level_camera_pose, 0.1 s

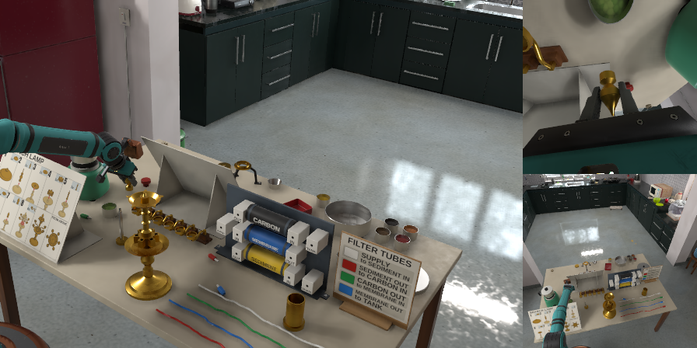R -439 1064 1933, 22 85 47, -90 0 43, 31. Base. Camera 1173, 2 46 89, 100 -5 0
R390766733522585547410500543031 B500500500

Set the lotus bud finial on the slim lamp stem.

R395754720525586544413500550021
